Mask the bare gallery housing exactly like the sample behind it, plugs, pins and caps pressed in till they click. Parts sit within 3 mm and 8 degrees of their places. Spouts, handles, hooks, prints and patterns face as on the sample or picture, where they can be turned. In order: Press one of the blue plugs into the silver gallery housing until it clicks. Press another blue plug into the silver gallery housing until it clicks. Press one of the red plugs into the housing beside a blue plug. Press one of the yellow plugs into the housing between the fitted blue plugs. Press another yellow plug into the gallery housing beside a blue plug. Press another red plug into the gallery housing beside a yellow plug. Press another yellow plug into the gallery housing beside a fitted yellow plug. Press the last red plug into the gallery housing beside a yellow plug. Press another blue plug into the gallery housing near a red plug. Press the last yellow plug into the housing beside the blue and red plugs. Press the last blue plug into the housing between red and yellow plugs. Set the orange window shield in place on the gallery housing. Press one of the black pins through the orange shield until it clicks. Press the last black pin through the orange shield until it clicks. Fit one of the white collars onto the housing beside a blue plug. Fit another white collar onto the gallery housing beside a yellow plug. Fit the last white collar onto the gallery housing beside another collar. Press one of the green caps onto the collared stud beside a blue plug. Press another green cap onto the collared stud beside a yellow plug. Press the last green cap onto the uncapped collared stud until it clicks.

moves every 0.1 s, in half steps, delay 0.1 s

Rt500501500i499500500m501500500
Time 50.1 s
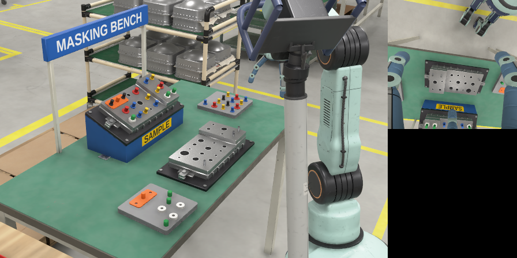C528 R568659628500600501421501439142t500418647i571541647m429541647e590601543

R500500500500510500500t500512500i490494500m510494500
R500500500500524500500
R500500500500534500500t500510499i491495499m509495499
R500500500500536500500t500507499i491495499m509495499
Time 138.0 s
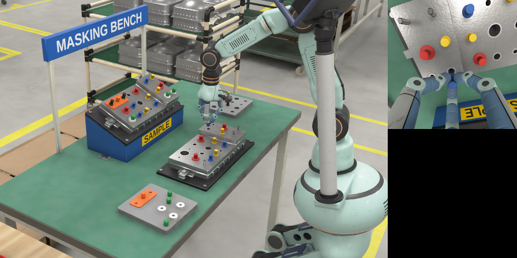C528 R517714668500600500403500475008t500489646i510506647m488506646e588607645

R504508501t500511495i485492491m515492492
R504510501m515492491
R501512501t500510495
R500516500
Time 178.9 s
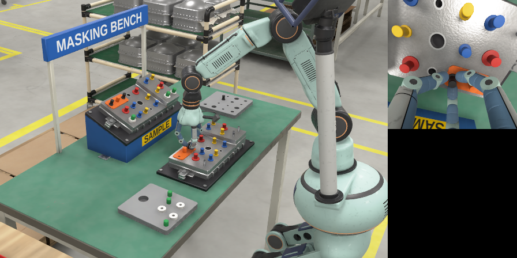C528 R500724638501600501431501427016t500484646i514508646m486508646e572614639

Rt500498501
hold
hold
R500492500
R500480500
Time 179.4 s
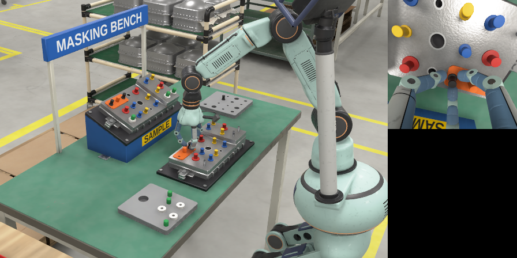C528 R500724638501600501431501427022t500481647i516509646m484510646e572614639

R501464504
R506448514500502500500
R513444535500504500500t500498500i502502501m498501501
R524452564500506500500
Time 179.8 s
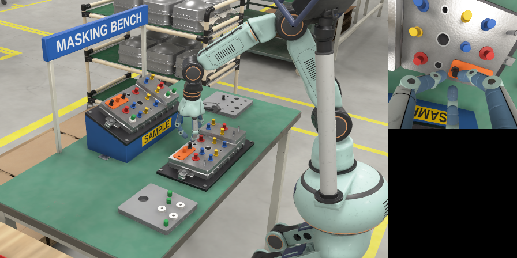C528 R501715640500600501430501428022t500481647i516509646m484510646e576612640

R531466585500508500500i502501500
R536480597500508500500m499500500
R536490600500510500500
R537496602501512499500
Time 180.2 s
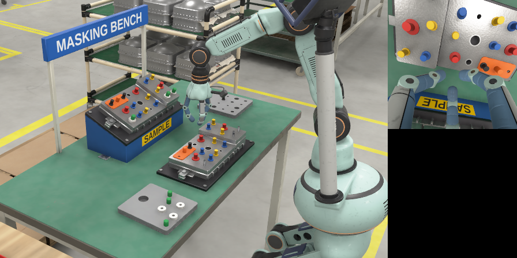C528 R508708660500600500426500432026t500479647i518510646m482511647e584609643

R539498603501512499500
R539500603501512499500
R536500600500512500500
R536500603500512500500
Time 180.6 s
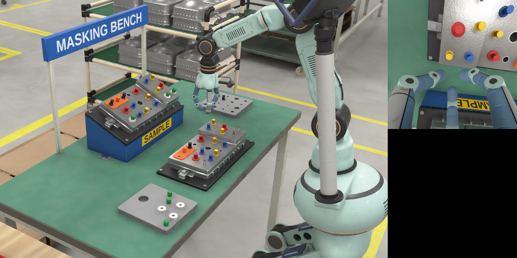C528 R516708682500600500420500440026t500479647i518510646m482511647e587608648

R534500602503514500500
R534500605503514500500
R534500605501514499500
R531500605501514499500
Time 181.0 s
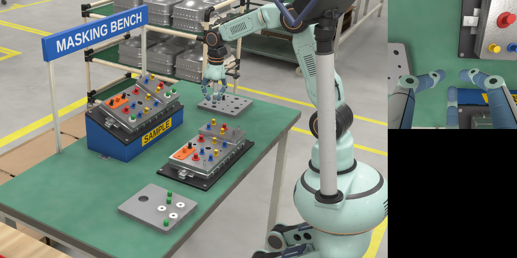C528 R524707705500600500414500448026t500479647i518510646m482510647e586610654

R530500603503512500500
R529500602503512500500
R529500605500514500500
R526502607500514500500
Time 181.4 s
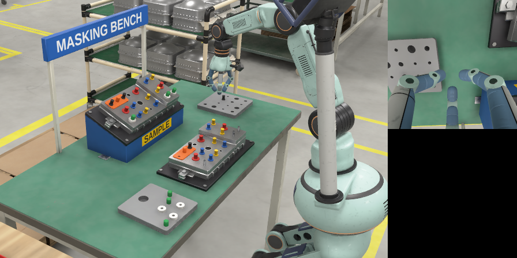C528 R531707728500600500410500457026t500479647i518510646m482510647e584614664

R523502607503512500500
R522502606503510500500
R519514603500510500500
R516534595500510500500
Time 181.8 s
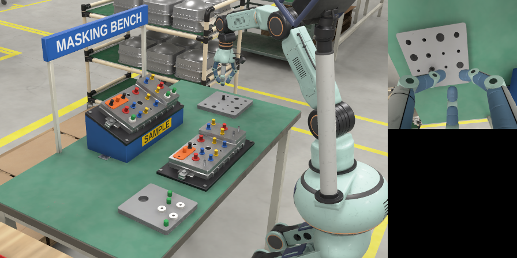C528 R537708752500600500406500465026t500479647i518510646m482510647e581624678

R512554573503510500500
R509568548503508500500
R504566524503506500500
R501550510
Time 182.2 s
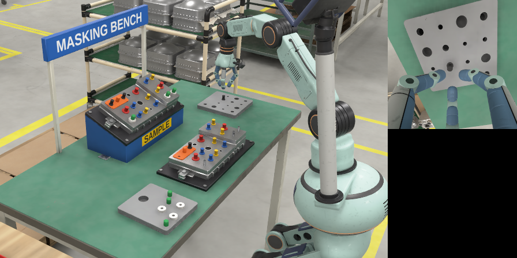C528 R539722767500600500404500472026t500479647i518510646m482511647e579637692

R500530503
hold
hold
hold
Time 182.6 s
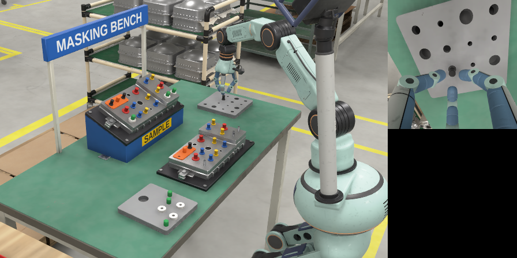C528 R539725767500600500404500472026t500479647i518510646m482511647e578639693

R501514499
R503528500t500505500i496498500m505497500
R501536501
R501534501t500506500i496498500m505497500
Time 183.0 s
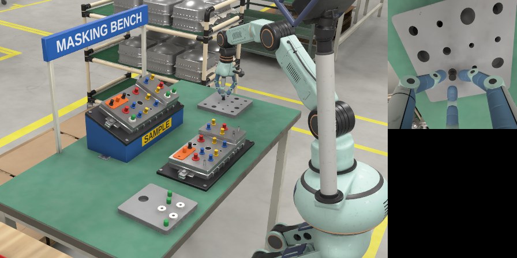C528 R540729767500600501404500472022t500481647i517510647m484509647e578639694

R500520500t500506500i496498500m505497500
Rt500505500i496498500m505497500
Rt500506500i496498500m505497500
Rt500504500i496497500m501499500
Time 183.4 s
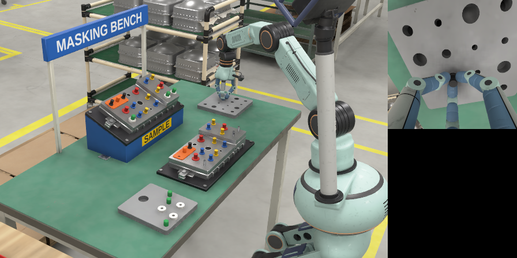C528 R540733767500600501404500472010t500488647i512507647m489506648e577641695

Rt500503498i496498498m505497497
R500498500t500506496i492495495m509494494
R500488500t500508495i491494494m511493493
R500470500t500506496i493496495m508495495
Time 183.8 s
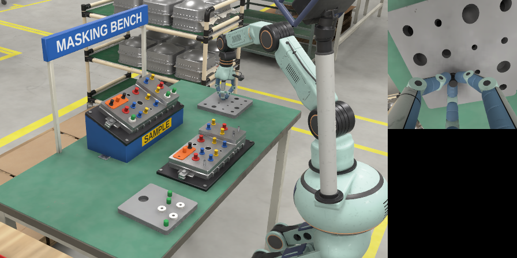C528 R540732767500600501404500472008t500489647i511506646m490506647e578640694

R500446497t500506497i493496496
R500428492m508496496
R496416476
R493412459
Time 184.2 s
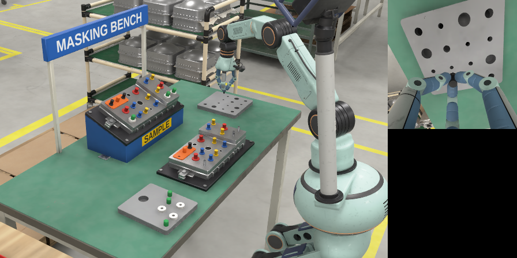C528 R540720766500600501404500472008t500489646i512506646m490506647e579637692

R487428436
R484452417t500507497i492496496m509495495
R483478407i491496496m509494495
R480494401t500508496i490495495m510494494
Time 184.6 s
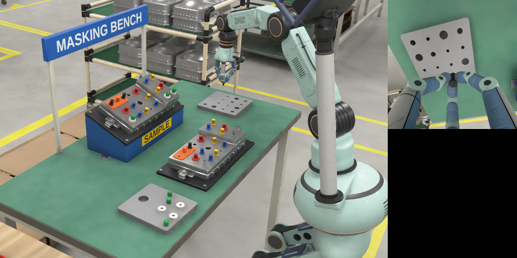C528 R536706750500600501404500472008t500489646i512507646m490506647e581625680

R476500397497498500500i489494494m511493493
R474500398
R473500397
R471500398m511494494
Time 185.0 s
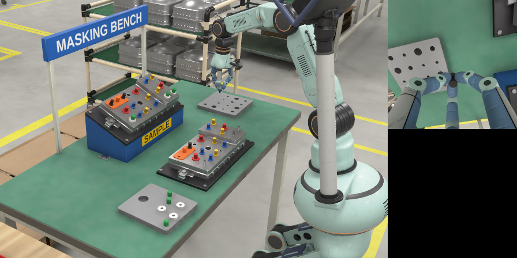C528 R531706728500600501404500472007t500489646i511507646m490506646e583616666

R469500401500498500500
R466500401
R466500401
R466500401
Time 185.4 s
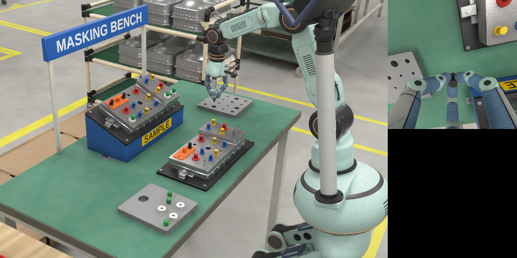C528 R524706705500600501404500471007t500489646i511507646m491506646e586610655

R464500403
R460500401497498500500
R460500401
R461500405
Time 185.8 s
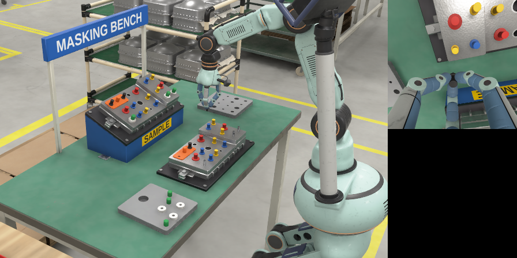C528 R515706683500600501405500470007t500489646i511507646m491506646e587608649

R461500405
R461500403500498500500
R461500403
R460500401
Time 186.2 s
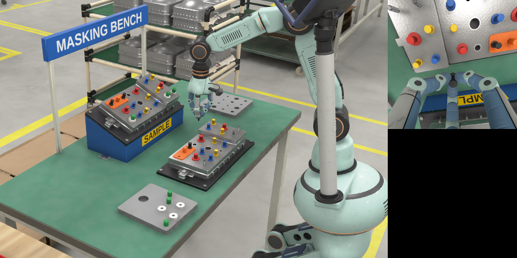C528 R506706661500600501405501469007t500489646i511507646m491506646e585609645

R460502404
R461504405
R463510404
R461516405499498501500
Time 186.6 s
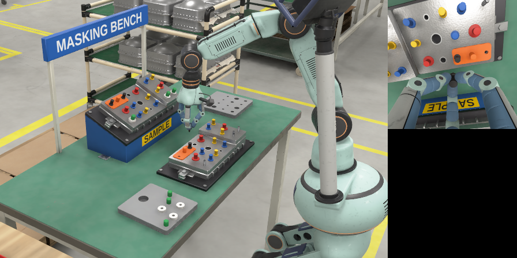C528 R497707637500600501405501469007t500489646i511507646m491506646e577612639

R466528418
R473536436
R483536460
R494530483
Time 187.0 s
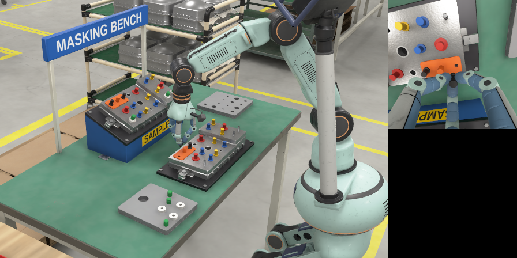C528 R491713623500600501405500468007t500489646i511507646m491506646e570615635

R499518496
hold
hold
hold
R501506504t500513493i484491490m516490490
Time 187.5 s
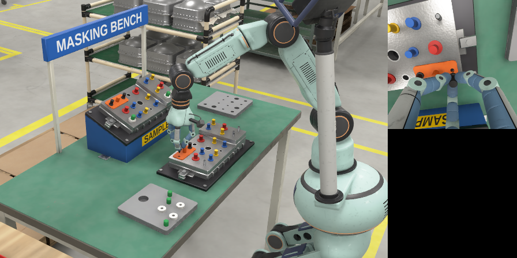C528 R490717622500600500405500468007t500489646i511507646m491506646e568616634

R500512506t500516491i480489487m520488486
R500514503m520487486
R501514501t500516491i480489487
R501516501
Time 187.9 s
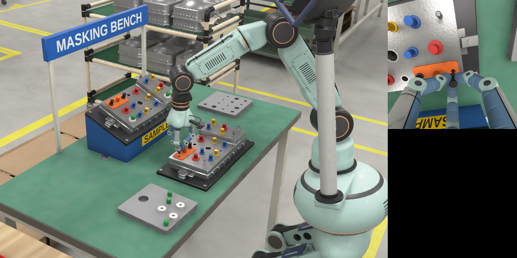C528 R490719623500600500405500468006t500490646i511506646m491505646e567617634

R500518500m520488486
R500512500
R500504500
hold
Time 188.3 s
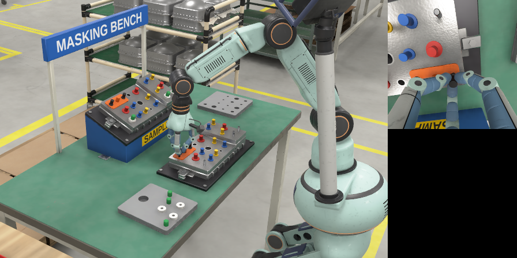C528 R490722623500600500405500468006t500490646i511506646m491505646e566618634

hold
R500508500
R500516500
R500520500
R500522500
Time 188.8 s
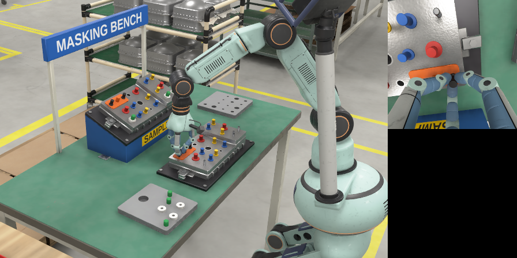C528 R490723623499600500405500468006t500490646i511506646m491505646e565618634

R500526500
R500528500
hold
hold
